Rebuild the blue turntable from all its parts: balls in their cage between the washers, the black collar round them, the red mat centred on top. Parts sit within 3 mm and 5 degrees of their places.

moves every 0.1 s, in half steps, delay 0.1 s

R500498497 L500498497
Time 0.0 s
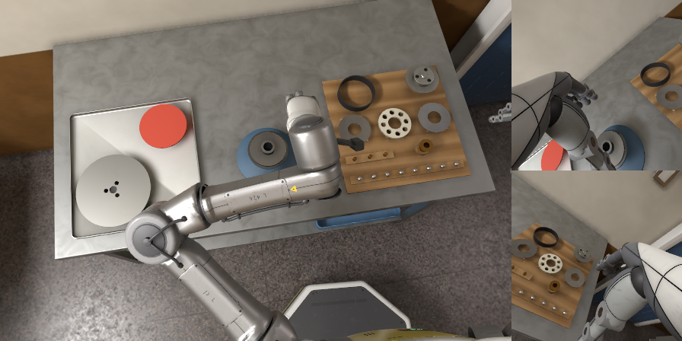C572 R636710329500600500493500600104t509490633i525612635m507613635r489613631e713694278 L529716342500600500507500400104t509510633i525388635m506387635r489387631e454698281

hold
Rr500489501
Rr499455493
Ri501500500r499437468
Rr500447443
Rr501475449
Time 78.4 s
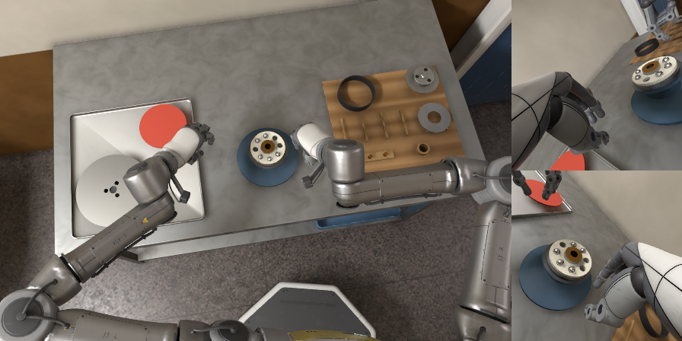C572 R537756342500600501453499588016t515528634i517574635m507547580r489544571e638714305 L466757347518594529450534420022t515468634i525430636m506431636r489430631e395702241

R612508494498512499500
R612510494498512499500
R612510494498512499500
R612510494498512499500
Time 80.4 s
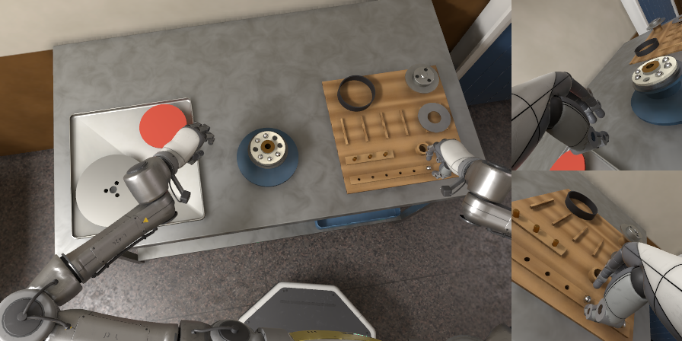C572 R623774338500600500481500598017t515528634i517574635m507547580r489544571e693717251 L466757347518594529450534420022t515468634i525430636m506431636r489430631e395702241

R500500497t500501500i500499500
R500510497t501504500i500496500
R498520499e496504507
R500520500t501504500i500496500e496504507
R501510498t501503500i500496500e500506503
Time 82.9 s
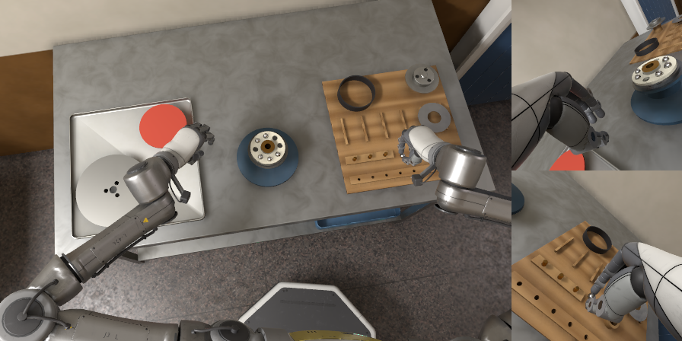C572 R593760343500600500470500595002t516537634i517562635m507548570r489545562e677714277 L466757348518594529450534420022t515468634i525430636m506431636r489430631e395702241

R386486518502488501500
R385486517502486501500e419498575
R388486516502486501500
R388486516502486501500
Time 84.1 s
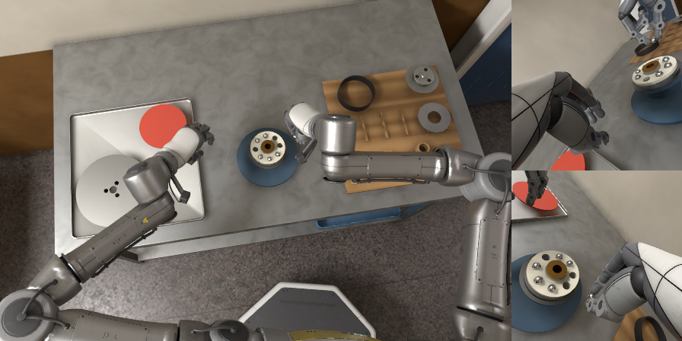C572 R521753355501600499447501585002t516537634i517562635m507548570r489545562e619712310 L465757347518594529450534420022t515468634i525430636m506431636r489430631e395702241

R458530506502498501500
R487532502
R503520500
R506508500
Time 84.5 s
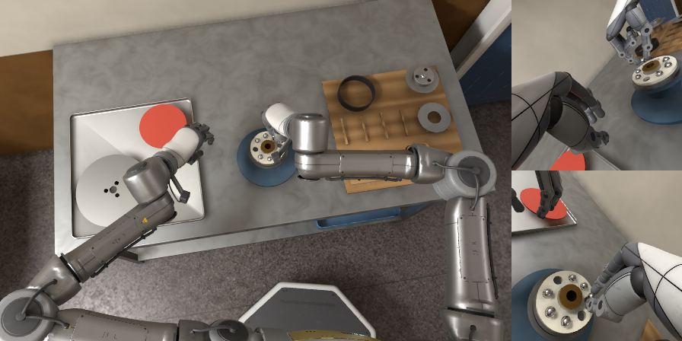C572 R513759356501600499445501584002t516537634i517562635m507548570r489545562e613716312 L466757347518594529450534420022t515468634i525430636m506431636r489430631e395702241

hold
hold
Rt501505499i501496499r500501500
R503500497t500502500i500499500
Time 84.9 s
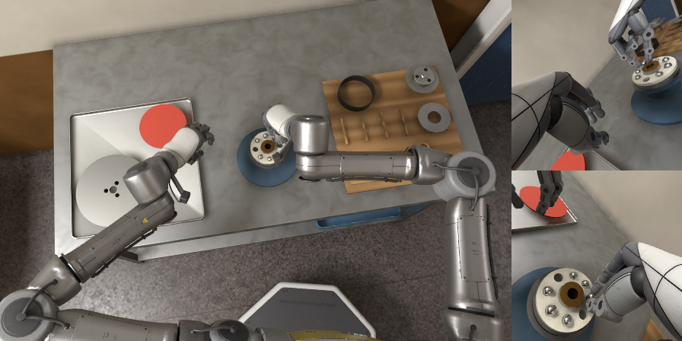C572 R513760356500600500445500584002t516537634i517562635m507548570r489545562e614717312 L465757347518594529450534420022t515468634i525430636m506431636r489430631e395702241

Rt500499500i500501500r500499500
Rr500499500
Rt500499500i500501500
Rt500499500
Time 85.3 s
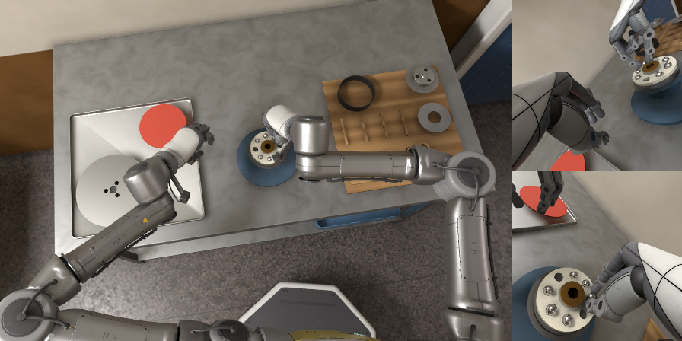C572 R513760356500600500445500584004t516535634i517563635m507548570r489545562e614717311 L466757347518594529450534420022t515468634i525430636m506431636r489430631e395702241

Rt499497500i499503500m500500501
R501496498t499493500i499508500m500500502r500499504
R501484498t499493500i499509500m500497505r500499506
R507472498i499507500m500497505r500499506
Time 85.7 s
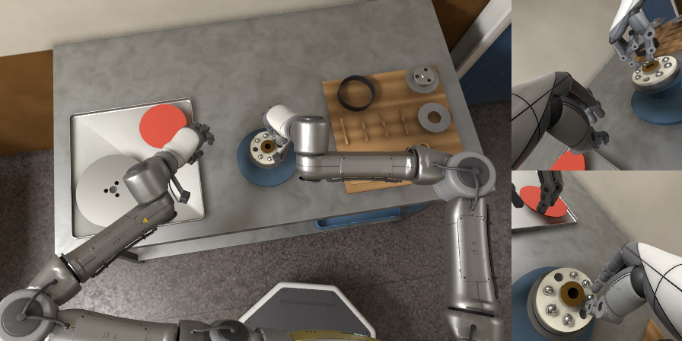C572 R513760356500600500445500584011t515531634i517568635m507548571r489544564e614716311 L466757347518594529450534420022t515468634i525430636m506431636r489430631e395702241

R532468493500502500500m500498504r500500505e525478495
R563474488500504500500m500500502e553482491
R590488485500506500500i500501500m500500502r500500502e580496484
R605500483499508502500e593506478
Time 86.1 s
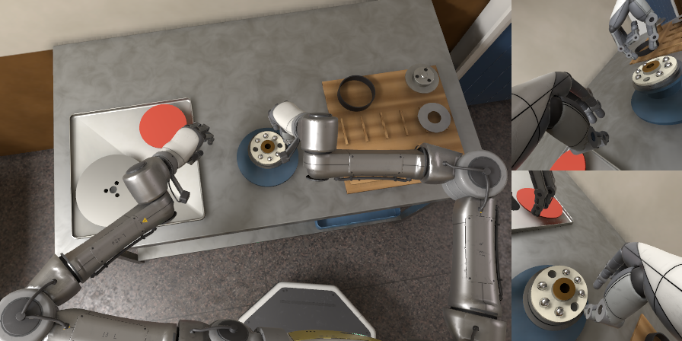C572 R522754355500600500447500585016t515527634i516573635m507545576r489544570e624713309 L465757347518594529450534420022t515468634i525430636m506431636r489430631e395702241

R611506482499510502500m499501502e596506472
R611508482498510499500
R611508482498510499500
R611510482498510499500m500501502
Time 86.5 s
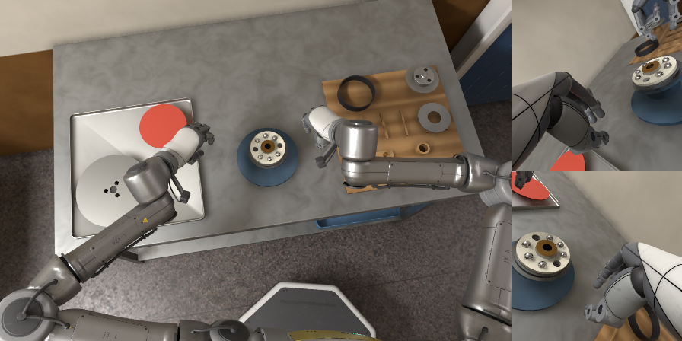C572 R544755352500600500453499588017t515527634i516574636m507545578r489543571e645715303 L466756347518594529450534420022t515468634i525430636m506431636r489430631e395702241

R611510482498510499500
R611510482498512499500
R612508481498512499500m500501501e580500442
R612510481498512499500e580494435
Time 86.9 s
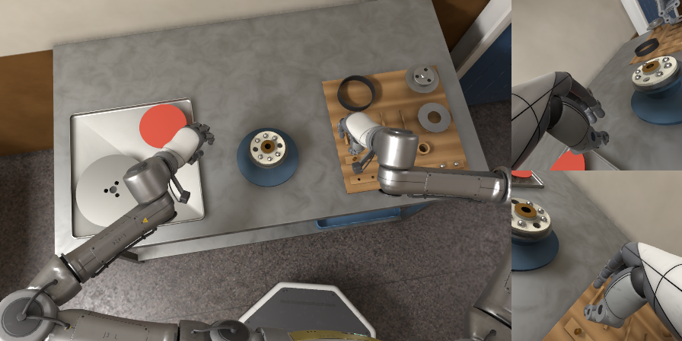C572 R567758349500600500460500592017t515527634i516574636m507546580r489543571e663716291 L466757347518594529450534420022t515468634i525430636m506431636r489430631e395702241

R611508482498512499500
R611510482498512499500
R611510482500510500500
R611508482500510500500
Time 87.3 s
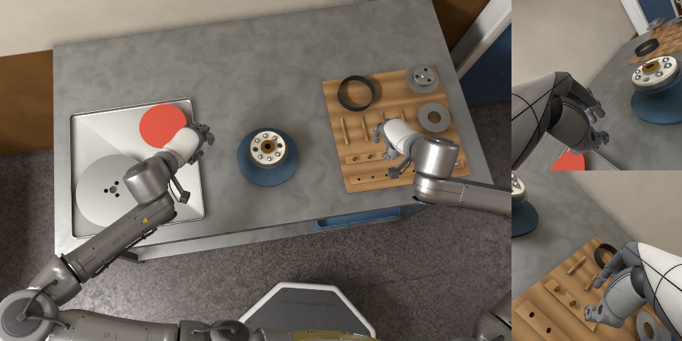C572 R590760345500600500468500595017t515527634i516574636m507547580r489543571e679715276 L466757347518594529450534420022t515468634i525430636m506431636r489430631e395702241

R611508482500510500500
R609510484498510499500
R608514482498510499500e540480421
R605520483500510500500
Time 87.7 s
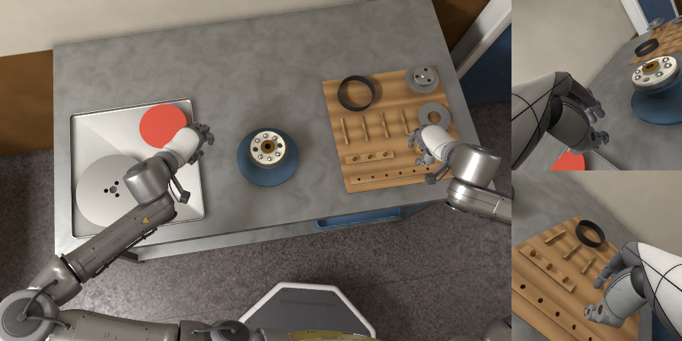C572 R613762342500600500475500597017t515527634i516574636m507547580r489543571e689713258 L466756347518594529450534420022t515468634i525430636m506431636r489430631e395702241

R595528485500508500500
R580538487500506500500
R552544492
R525542495500502500500
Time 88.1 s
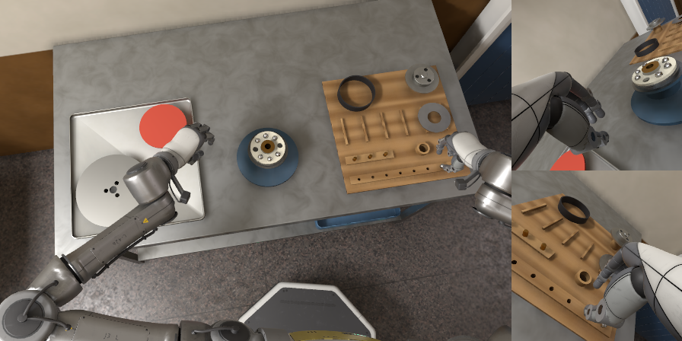C572 R631769340500600500480500598017t515527634i516574636m507547580r489543571e694712246 L466756347518594529450534420022t515468634i525430636m506431636r489430631e395702241

R508526497
hold
hold
hold
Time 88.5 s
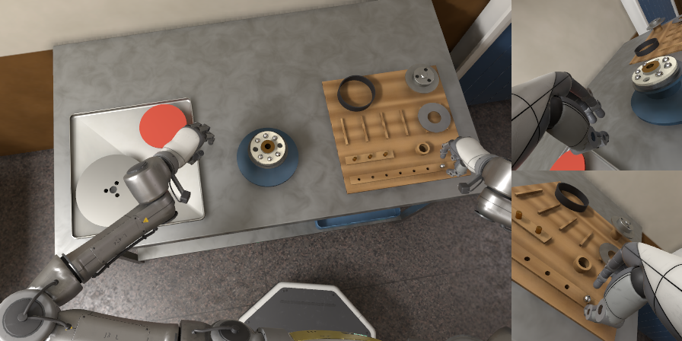C572 R633774339500600500480500598017t515527634i516574636m507547580r489543571e695714245 L466757347518594529450534420022t515468634i525430636m506431636r489430631e395702241

R498510499t500503500i500496500
R498522499t501504500i500494500
R498520499t501504500
R498510499t500504500i500494500
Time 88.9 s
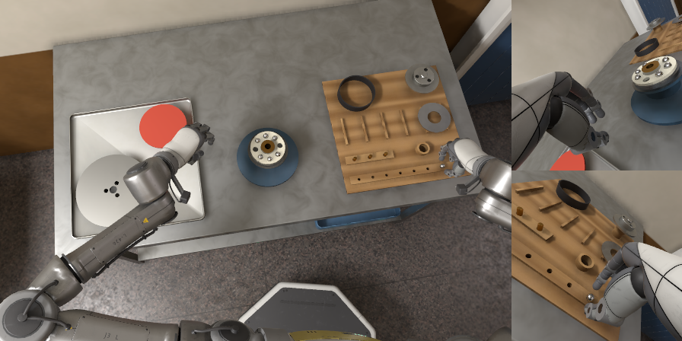C572 R633777339500600500480500598011t515531634i516570636m507547580r489543571e695716246 L466757347518594529450534420022t515468634i525430636m506431636r489430631e395702241

Rt501503500i501494500
Rt501503500i501494500
Rt501504500i501494500
Ri500494500
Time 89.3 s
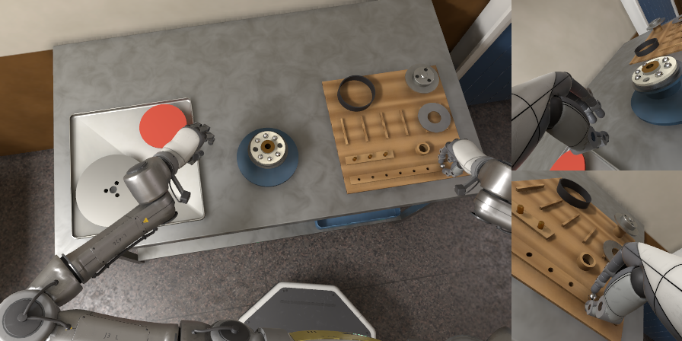C572 R632777339500600500480500598004t516535634i517563636m507547580r489543571e695716246 L466757347518594529450534420022t515468634i525430636m506431636r489430631e395702241

Rt501504500i500499499
Rt501504500i500500499
Rt500502499i501493498
Rt500505498i502488497m500500497r500500498
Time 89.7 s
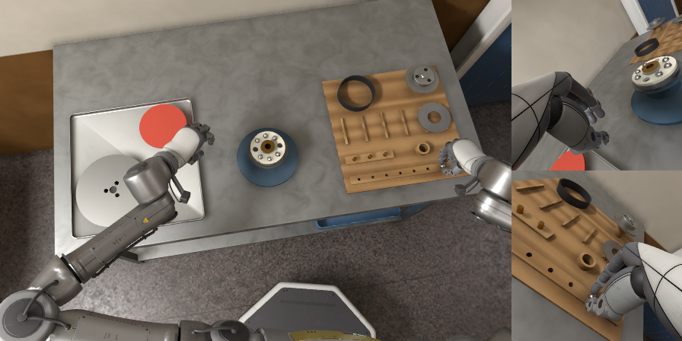C572 R632777339500600500480500598002t516537634i517563636m507547580r489543571e695716246 L466757347518594529450534420022t515468634i525430636m506431636r489430631e395702241

Rt500505498r500500497
R500498497t500506498m500500496r500500497
R500484497t500507498m500500497r500500497
R495466496t500507498m500500497r500500497
